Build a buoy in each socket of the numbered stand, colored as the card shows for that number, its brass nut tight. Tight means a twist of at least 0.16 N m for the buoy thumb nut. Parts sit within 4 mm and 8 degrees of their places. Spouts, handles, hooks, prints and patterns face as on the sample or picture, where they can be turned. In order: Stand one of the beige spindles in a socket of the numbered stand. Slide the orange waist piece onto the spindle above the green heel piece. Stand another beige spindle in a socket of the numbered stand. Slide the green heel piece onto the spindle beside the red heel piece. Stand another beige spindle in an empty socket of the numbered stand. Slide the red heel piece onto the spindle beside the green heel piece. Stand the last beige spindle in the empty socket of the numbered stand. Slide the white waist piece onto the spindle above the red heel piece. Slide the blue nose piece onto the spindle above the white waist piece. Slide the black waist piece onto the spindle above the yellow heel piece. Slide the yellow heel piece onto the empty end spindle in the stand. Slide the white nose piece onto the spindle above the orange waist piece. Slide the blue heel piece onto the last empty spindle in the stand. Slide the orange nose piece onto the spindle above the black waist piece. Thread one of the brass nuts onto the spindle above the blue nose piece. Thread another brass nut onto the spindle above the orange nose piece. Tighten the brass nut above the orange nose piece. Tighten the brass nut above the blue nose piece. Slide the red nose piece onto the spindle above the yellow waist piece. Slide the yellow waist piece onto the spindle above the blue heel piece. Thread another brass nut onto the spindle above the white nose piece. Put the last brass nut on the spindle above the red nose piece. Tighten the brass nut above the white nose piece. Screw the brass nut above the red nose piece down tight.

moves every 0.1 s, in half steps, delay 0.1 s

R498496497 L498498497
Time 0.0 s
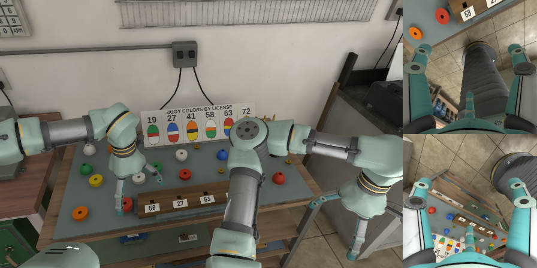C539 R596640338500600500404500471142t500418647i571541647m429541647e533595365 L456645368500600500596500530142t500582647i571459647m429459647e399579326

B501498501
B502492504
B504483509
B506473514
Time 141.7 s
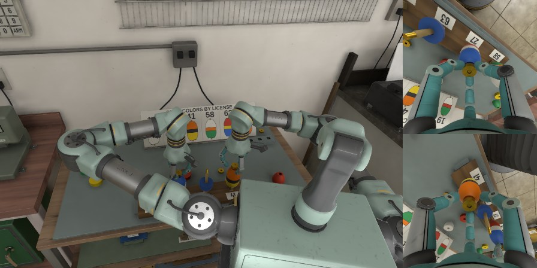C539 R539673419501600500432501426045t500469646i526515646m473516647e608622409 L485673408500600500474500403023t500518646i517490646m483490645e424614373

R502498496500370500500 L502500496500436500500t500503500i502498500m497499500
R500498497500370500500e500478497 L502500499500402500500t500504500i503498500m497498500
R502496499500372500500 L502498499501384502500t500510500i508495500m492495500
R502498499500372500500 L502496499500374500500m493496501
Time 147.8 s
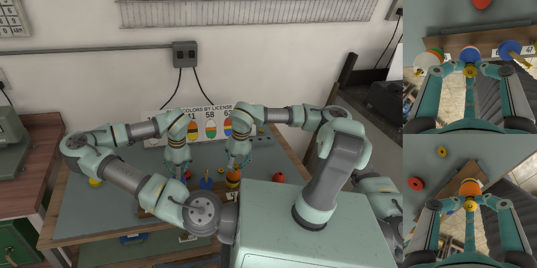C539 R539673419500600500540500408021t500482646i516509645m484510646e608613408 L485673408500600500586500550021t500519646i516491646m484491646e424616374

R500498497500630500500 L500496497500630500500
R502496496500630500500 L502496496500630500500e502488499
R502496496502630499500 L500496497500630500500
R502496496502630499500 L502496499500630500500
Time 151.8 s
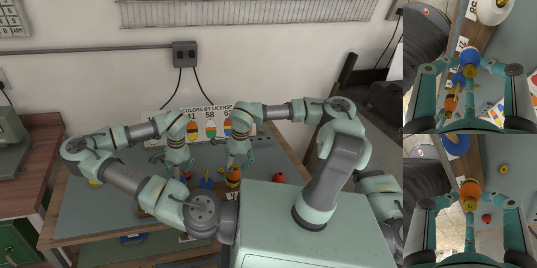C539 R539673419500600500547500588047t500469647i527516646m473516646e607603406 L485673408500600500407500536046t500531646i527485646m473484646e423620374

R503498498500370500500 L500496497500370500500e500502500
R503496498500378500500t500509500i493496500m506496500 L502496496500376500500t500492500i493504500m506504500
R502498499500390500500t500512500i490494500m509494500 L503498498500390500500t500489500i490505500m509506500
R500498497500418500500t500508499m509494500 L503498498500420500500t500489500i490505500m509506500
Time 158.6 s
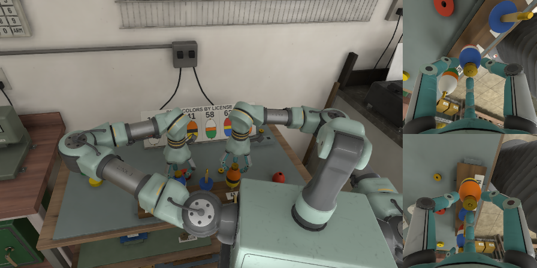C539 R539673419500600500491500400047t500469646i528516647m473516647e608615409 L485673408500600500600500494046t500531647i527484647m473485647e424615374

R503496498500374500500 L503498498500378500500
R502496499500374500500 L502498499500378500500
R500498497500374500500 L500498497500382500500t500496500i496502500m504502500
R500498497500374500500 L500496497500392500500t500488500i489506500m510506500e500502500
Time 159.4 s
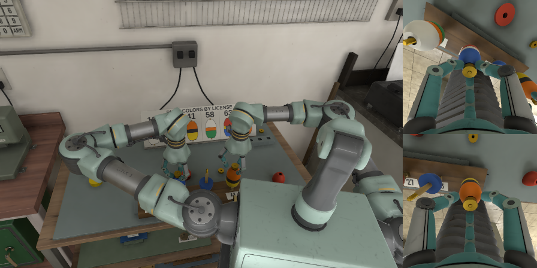C539 R539673419500600500599500490047t500469646i528516647m473516647e608607407 L485673408500600499529501596026t500521647i518489647m481489647e424617374

R500498497500374500500 Lt500472485i467519476m533519476
R500498497500374500500 Lt500472483i466519474m534519474
R502496496500372500500 Lt500472483i466519473m534520473
R502496496500374500500 Lt500472482i466520472m534520472
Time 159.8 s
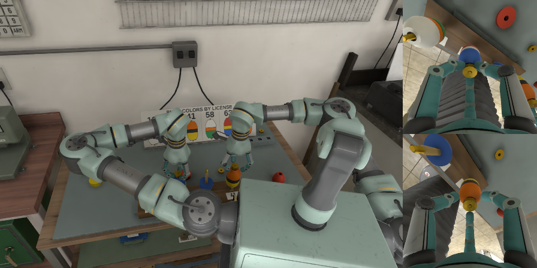C539 R539673419500600500578500563047t500469646i528516647m473516647e607604407 L485674408500600499526501596021t500518645i516491645m484491645e424617374

R503496498501376502500t500503500i496497500m504498500 Lm535520472
R500498497500386500500t500511500i489493500m511494500 Lt500471482i465520471m535520471
R502498499500404500500i489494500 Lt500471481i465521470m536520470
R500498497500438500500t500506500i495498499m504497499
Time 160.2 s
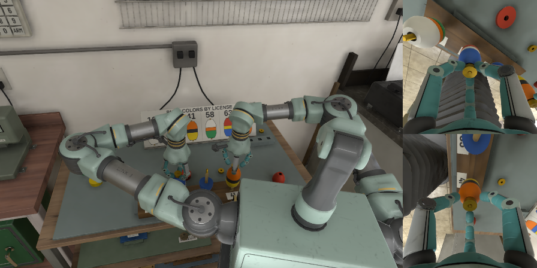C539 R539673419500600500513500599039t500473646i524514647m476514647e607601406 L485674408500600499526501596020t500518645i516491645m484491645e424617374

Rt500509497i487493494m512493494
Rt500519490i475485484m525486484
Rt500529482i465479471m536480472 Lt500471481i464521469m536521469
R503496498500500500500t500531480i464479468m537479469
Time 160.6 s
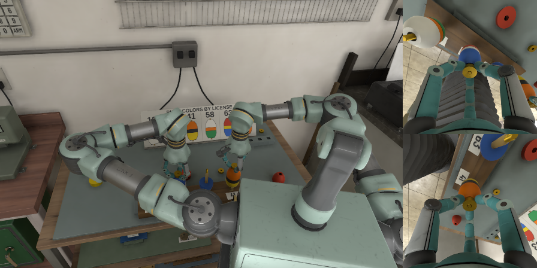C539 R539673419500600500486500599022t500480646i516510646m483509645e607601405 L485674408500600499526501596020t500518645i516491645m484491645e424617374

Rt500530481i464479469
hold
hold
hold
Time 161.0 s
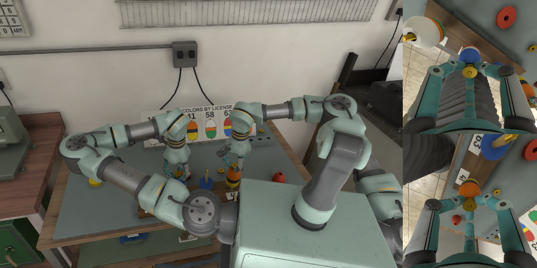C539 R539674419500600499486501599020t500482645i515509645m484509645e607601406 L485674408500600499526501596020t500518645i515491645m484491645e424617374

R500496497500532500500
R500496497500564500500e501516504
R500496497500600500500
R502496496500616500500
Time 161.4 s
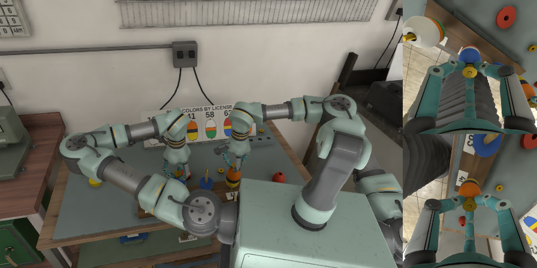C539 R539674419500600499509501600020t500482645i515509645m484509645e607601406 L485674408500600499527501596020t500518645i515491645m484491645e424617374

R502496496500626500500
R502496496500628500500
R502496496500628500500
R502496499502630499500 L500496497501504502500
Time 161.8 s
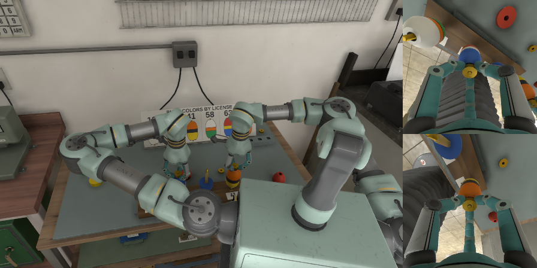C539 R539674419500600499575501566020t500482645i515509645m484509645e607604407 L485674408500600499527501596020t500518645i515491645m484491645e424617374

R503496498502630499500e501520504 L500496497501528502500
R502496496500630500500 L500496497500560500500
R502496496501628502500 L502496499500592500500
R500496497501630502500 L503496498500612500500i465523469m538519469
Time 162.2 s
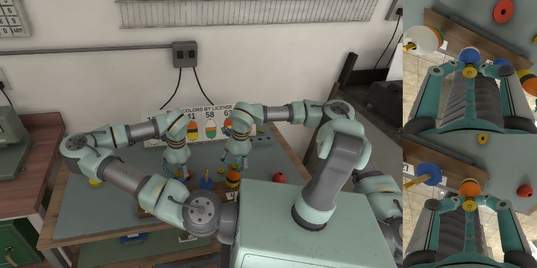C539 R539674419500600500598500483020t500482645i515509645m484509645e608608407 L485674408500600499554501584020t500518645i514490645m483492645e424617374

R500496497500630500500 L503496498502622499500
R500496497500630500500e496526505 L502496496500624500500e499490498
R502496499500630500500 L500496497500624500500i467524470m539518469
R500496497500630500500 L500496497500624500500
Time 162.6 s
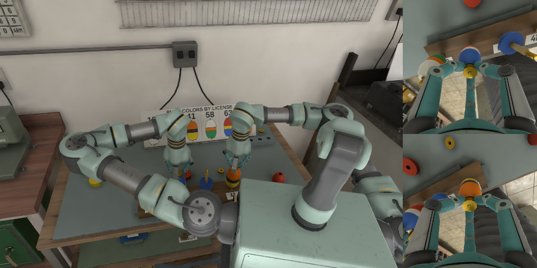C539 R539674419500600500564500423020t500482645i515509645m484509645e608610408 L485674408500600500594500534020t500518645i514490645m483492645e424617374

R503496498500630500500 L502496499500626500500
R502496496500626500500 L502496499500622500500
R502496496502606499500 L502496499500604500500
R500496497502586499500 L502496496500584500500
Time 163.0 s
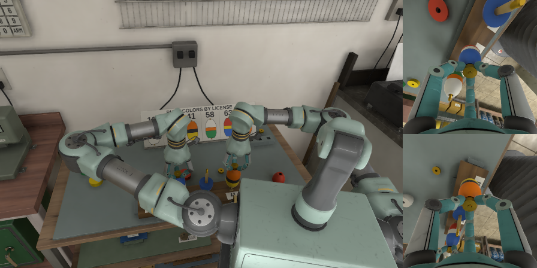C539 R539674419500600500484500401020t500482645i515509645m484509645e609616409 L485674408500600500588500453020t500518645i515490645m483491645e424615374

R500496497500570500500e494520502 L502496496500570500500
R502496499500566500500 L502496496500566500500e499492498
R503496498500564500500 L500496497500566500500t500471482i467523471m538517469
R503496498500564500500 L502496499500566500500
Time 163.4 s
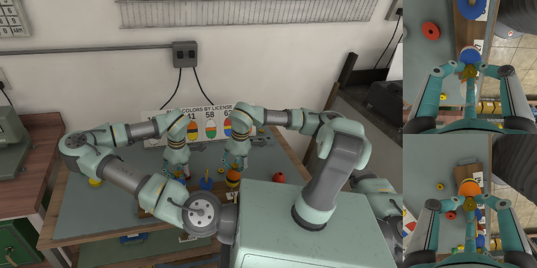C539 R539674419500600500449500414020t500481645i516508645m485509645e608618409 L485674408500600500565500424020t500518645i514490645m483492645e424615374

R500496497500564500500 L503496498500566500500
R500496497500566500500 L502496496500564500500i470526472m540514470
R500496497500566500500i461482469m532477471 L500496497500564500500
R502496496501562502500t500527483i463486472m529475474 L500496497500562500500t499472483i473528473m542511470
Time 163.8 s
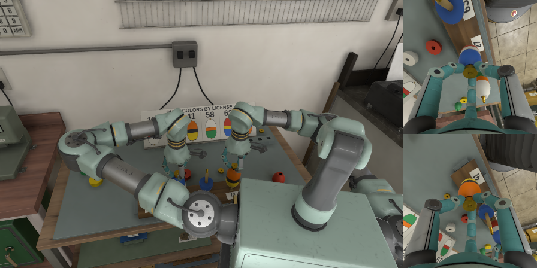C539 R539674419501600500419500441020t500482645i518504645m488513644e608620409 L485674408500600500531500405020t500518645i511487644m481495645e424614374

R502496496501542502500t500521488i467493480m521475481 L500496497500544500500
Rt500524486i464493477m522472478 Lt499472483i475530473m542509470
Rt500526484i460493473m524469475 L500496497500508500500
Rt500528483i459491471m526469473
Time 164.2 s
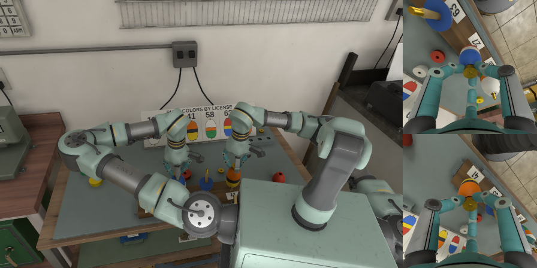C539 R539674419500600500408500461021t500482645i519504645m488514645e608622409 L485674408500600500508500400020t500518645i511487644m481496645e424614373

Rm526469472 Lt499473483i476532473m543507470
Ri459491471
Rt501527483i459492471m526469472 Lt499473483i477533473m543506470
Lt499472483
Rt501527483i459493471m526468471 Lt499472483i477534472m544506469
Rt501521488i466491478m524475478 Lt499478488i478527479m537507477
Rt500508497i488497495m508491495 Lt500492497i492509495m512503495
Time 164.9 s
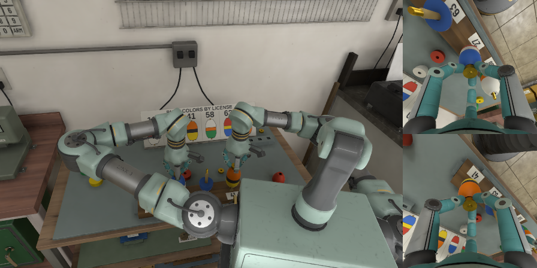C539 R539674419500600500408500461020t500482645i518505645m488513645e608622409 L485674408500600500508500400020t500518645i511487644m481495645e424614373

Rt500499500i501500500m500501500 L503496498500502500500t500501500i501500500m499500500
Rt500498500i501502500m498501500 Lt500502500i502499500m499498500
R502494499500500500500t500500499i499501500m500499500 L500494497500498500500t500500499i501501500m502499500
R503478498t500500499i499501500m499499500 L500486497501490502500t500500499i501502500m501499500
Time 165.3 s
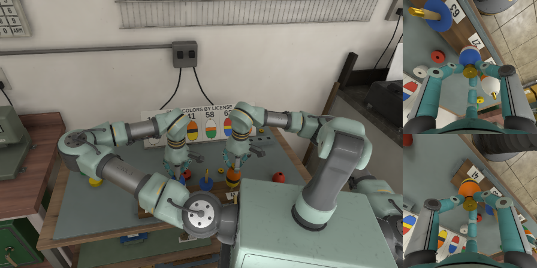C539 R539673419500600500408500461025t500480645i521504646m487515645e608622409 L485674408500600500508500400025t500520646i512485645m479496645e424614373

R510460500t500494500i505505500m493502500 L499474498501480502500t500505500i507499500m496496500
R532456507t500481501i514513500m482506500 L494460499500468500500t500517500i518494500m487488500
R559468518t500479501i517515500m478507500 L485454503500460500500t500523501i523492501m483485501
R587498527t500486501i512511501m484505501e575504499 L469458507502456499500t500515501i517494501m488489501
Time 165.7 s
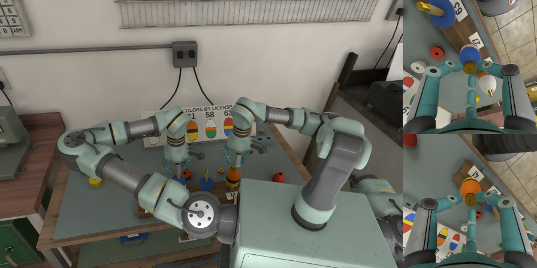C539 R540669420500600500408500461038t500472645i525510646m480517646e609619409 L484670408500600500518500402036t500527646i520484645m475491646e424613373

R603522533m492502501e588524497 L450470513500454500500i509498501
R610544535 L434484517500454500500
R608552537 L425496518500454500500m500499500
R607558535 L422506518501454502500m500499500
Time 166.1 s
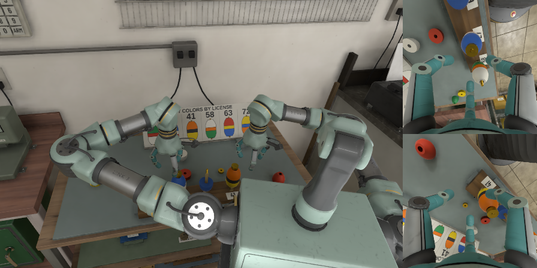C539 R557671425500600500408500461067t500458646i536521647m464521647e625621409 L476665410501600500545500411067t500542646i536479647m464480647e421615367

R606562533 L422512518501452502500
R604564534 L423516519500454503500
R602566534 L423520519500454503500
R599566533 L423522519500454503500
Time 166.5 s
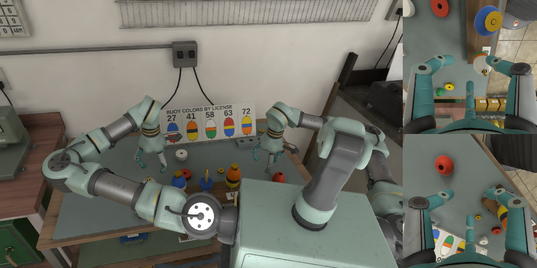C539 R576682432500600500408500461068t500458646i536521647m464521647e641628405 L462667414501600500569500427068t500542646i536479647m464479646e418621360

R591564529 L423524519501454502500
R574554522 L425526518501454502500
R552542515502500499500 L427526517501454502500
R530528508 L427528517501454502500
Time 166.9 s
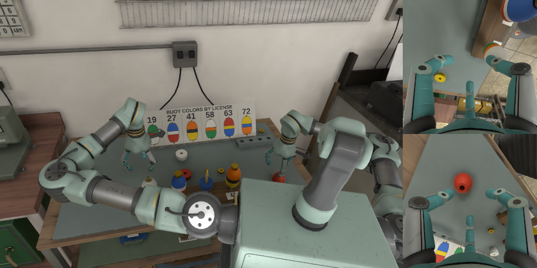C539 R592694438500600500408500461068t500458646i536521647m464521647e652634401 L448672418500600500586500450068t500542646i537479647m464479646e417625356

R515518504 L427528517500454500500
L425530518500454500500
L428528519501454502500
L428528519501454502500
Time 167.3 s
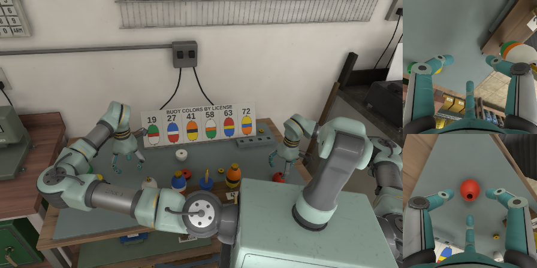C539 R596699440500600500408500461068t500458646i536521647m464521647e654637399 L435677421501600499597499476068t500542646i537479647m464479646e416627354

L428528519501454502500
L428530519501454502500
L428532519501454502500
L429532518501454502500
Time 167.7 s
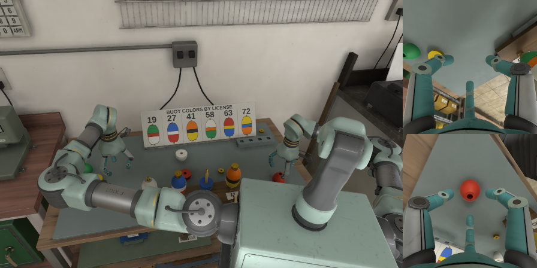C539 R596699439500600500408501461068t500458646i536521647m464521647e654637399 L421683425500600499600500505068t500542646i537479647m464479646e416627355

L428532516501454502500
L429530518501454502500
L429530518501454502500
L434530517501454502500
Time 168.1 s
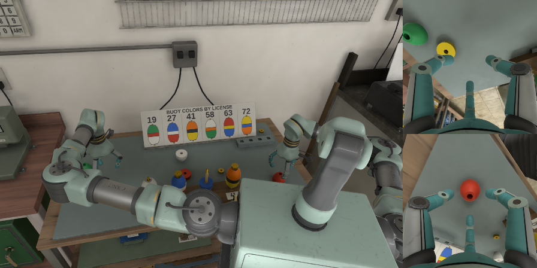C539 R596699440500600500408501461068t500458646i536521647m464521647e654637399 L408690428500600499594500533068t500542646i537479647m464479646e417626358

L439530513501454502500
L451526510501454502500
L462522509501454502500
L476516504501460502500
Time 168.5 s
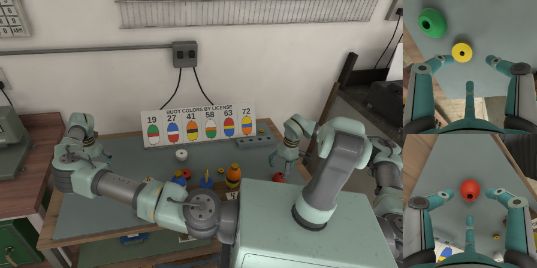C539 R596699440500600500408501461068t500458646i536521647m464521647e654637399 L396696431500600499581500559068t500542646i537479647m464479646e419625365

L485510503500468500500
L493506500502480499500
L497504500500488500500
hold
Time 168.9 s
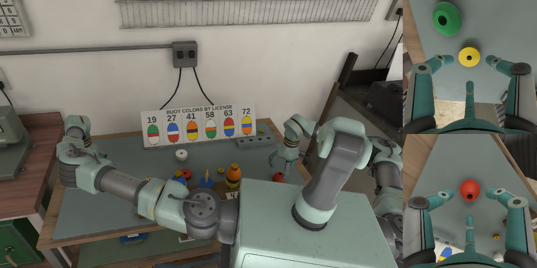C539 R596699439500600500408500461068t500458646i536521647m464521647e654637399 L393699433500600499566500575068t500542646i537479647m464479646e421626369

L500498497
hold
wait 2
R500518497 L502516496
R502540499 L502536496
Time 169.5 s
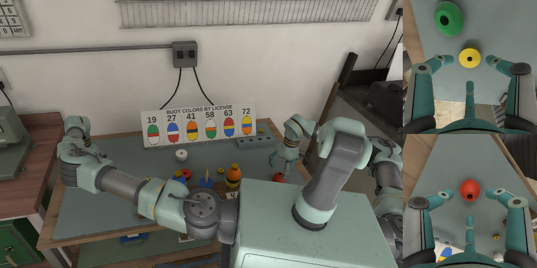C539 R596699439500600500408500461068t500458646i536521647m464521647e654637399 L392700433500600499565500576068t500542646i537479647m464479646e421626370

R503562498 L502556496
R503566500 L500560497
R503556498 L500550497
R500538497t500504500i496498500m504498500 L500534497t500496500i496502500m504502500
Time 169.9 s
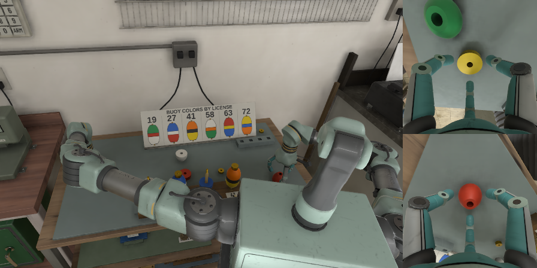C539 R596708440501600500408500461068t500458646i536521647m464521647e653643399 L392708433500600499565501576068t500542646i537479647m464479646e422629372

R500518497t500511500i491495500m509494500 L502514496t500492500i493504500m506503500
R500506497500498500500t500509498i488493497m511493497 L503502498503498500500t500491498i488507497m512507497
Rt500502500i498499500m502499500 L503496498t500498500i498502500m502501500
Rt500503500i495497499m505498499 Lt500496500i496502500m503502500
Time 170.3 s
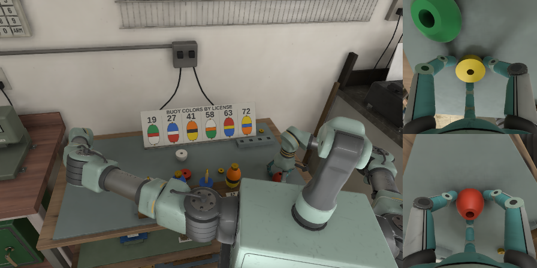C539 R596713440500600500408500461052t500466646i530517647m470517646e652646398 L392713432500600499565500576054t500535646i530482646m470483646e423630373

Rt500518495i479488492m521489492 Lt500487497i485509495m515508495
R502494499t500530488i464480480m536479480 L503492498t500474490i468518484m531518484
R502478499500496500500t500533484i460477474m539477475 L505474497t500468484i461523474m539522474
R502458499500490500500t500529487i464480478m535479479 L511452495t500471487i465520478m535520479
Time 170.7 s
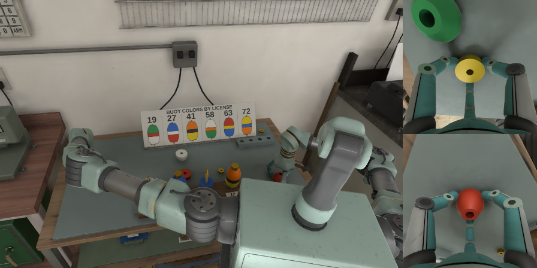C539 R596713440501600500408500460048t500468646i528516646m472517646e652646398 L392713433500600500564500577048t500532646i528484646m472484646e422630373

R502428496501482502500t500525489i467482482m531481483 L533426492500500500500t500474489i467519481m532519482
R502406496500478500500t500523491i470484484m528482485 L558412489t500476490i469518483m530518484
R502388496500476500500t500521492i472485486m526483487 L585408485t500477491i471517484m529517485
R500382497500476500500t500520492m525484487 L599416482t500478491i472517485m528517486
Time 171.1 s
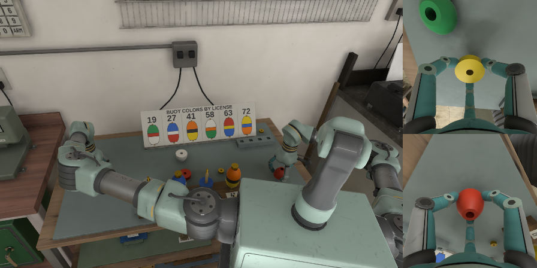C539 R596703440500600500412500452048t500468646i528516646m473517646e654639399 L397703432500600500564500577047t500532646i528484646m473484645e420627366

R500380497500476500500i474486487m525485488 L610426479i472516485m527516486
R502382499500476500500t500519493i474486488 L614434479t500479491
R502386499500476500500 L617438479t500479492i472516486
R500394497500476500500m524485489 L619442478
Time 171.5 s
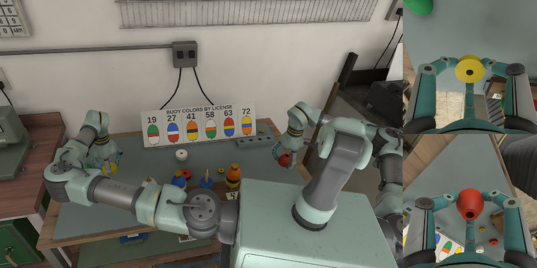C539 R596682439501600500420501440048t500468646i528516646m472516646e654624400 L415689429499600500564500577048t500532646i528484646m473484645e417626358

R500414497500480500500 L620444477
R502436496500484500500 L622448476
R503460498500490500500 L623450478
R503474498500494500500e494488499 L624450479e511474536
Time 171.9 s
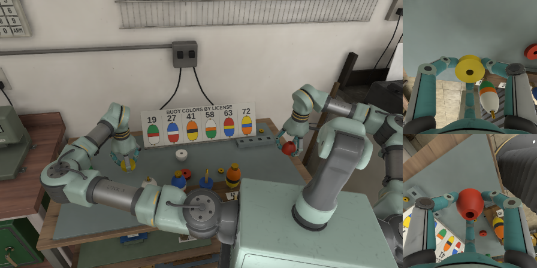C539 R596666439500600500429501430048t500468646i528516646m472516646e653612399 L436680425499600500564500577048t500532646i528484646m473484645e417626357

R502486499e494500502 L624452479e515464546
L623452478e521464554
L623456478e523464557
L625458476e531458566
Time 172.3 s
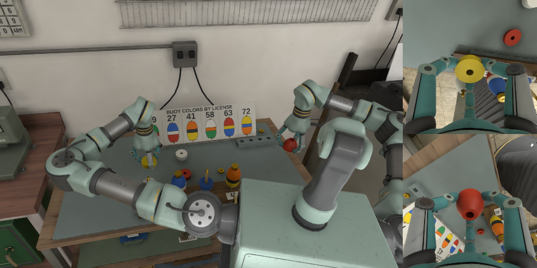C539 R596663440500600500431500428048t500468646i528516646m472516646e653611399 L458672422499600500564500577048t500532646i528484646m473484645e419620364

L626460478
Rt500518493i475487488m523485489 L625462476
L626464478
L628468477
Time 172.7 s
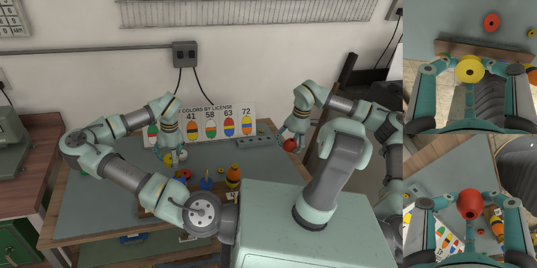C539 R596663440501600500431501428048t500468646i528516646m472516646e653611399 L480665418499600500564500577048t500532646i528484646m473484645e425613376

Rt500520493i474487488m525485488 L626476478
L619486478
Rt500520492i474486487 L597500481
L570512485
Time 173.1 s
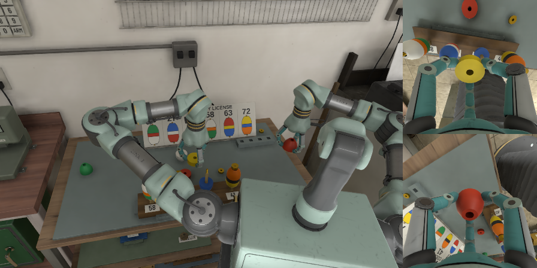C539 R596663440501600500431501428048t500468646i528516646m472516646e653611399 L503661415499600500564500577048t500532646i528484646m473484645e437606392

L538518491
L515516494
L503508498
hold
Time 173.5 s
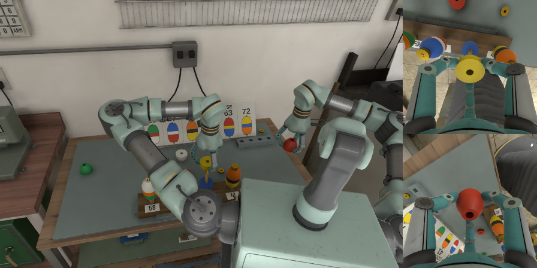C539 R596663440501600500431501428048t500468646i528516646m472516646e653611399 L512664413499600500564500577048t500532646i528484646m473484645e444606399

hold
hold
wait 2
R500500497
hold
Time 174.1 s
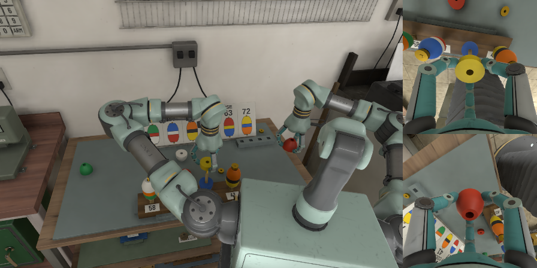C539 R596663440501600500431501428048t500468646i528516646m472516646e653611399 L512664413500600500564500577048t500532646i528484646m473484645e443607399

hold
hold
L502514496
L502530496
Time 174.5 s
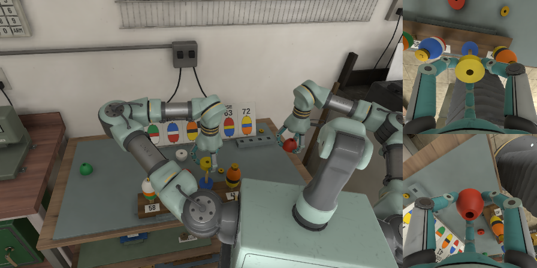C539 R596663440501600500431501428048t500468646i528516646m472516646e653611399 L512664413500600500564500577048t500532646i528484646m473484645e443607399

L502544496
L502546499e503520508
L502560499
L502576496
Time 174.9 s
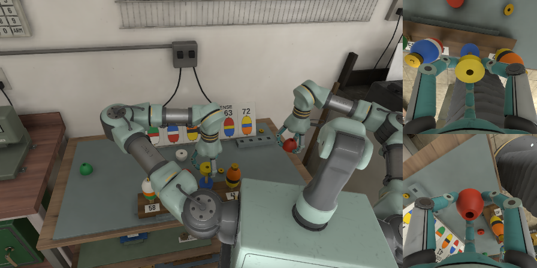C539 R596663440501600500431501428048t500468646i528516646m472516646e653611399 L512672413500600500564500577048t500532646i528484646m473484645e443610400

L502578496
L500568497
L502544499
L500528497t500484494i479512490m521512491
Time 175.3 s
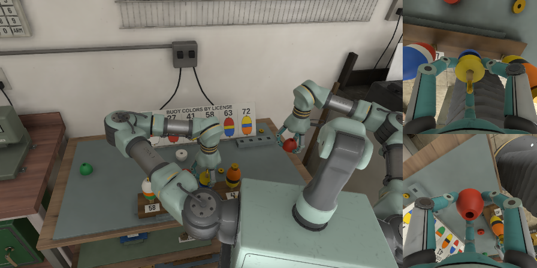C539 R596663440501600500431501428048t500468646i528516646m472516646e653611399 L512686413500600500564500577048t500532646i528484646m473484645e444617401

Lt500495499i492504498m507504498
L500502497500498500500t500501500i501500500m499500500
Lt500502500i502499500m498499500
L502496499t500503500i502499500m498499500
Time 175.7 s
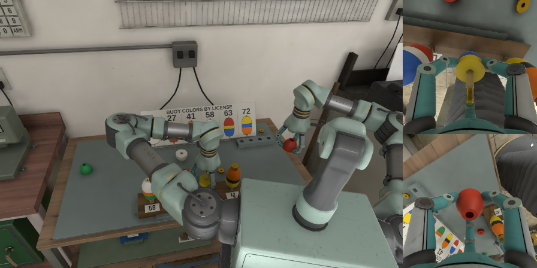C539 R596663440501600500431501428048t500468646i528516646m472516646e653611399 L512688413500600500564500577051t500534646i529483646m471483646e444619401

L502476499500492500500t500504500i503498500m497498500
L505450504500482500500t500512500i511494500m490494500
Rm526485487 L515422521500472500500i510494500
R502496496 L526408545500464500500t500495501i496502501m503502501
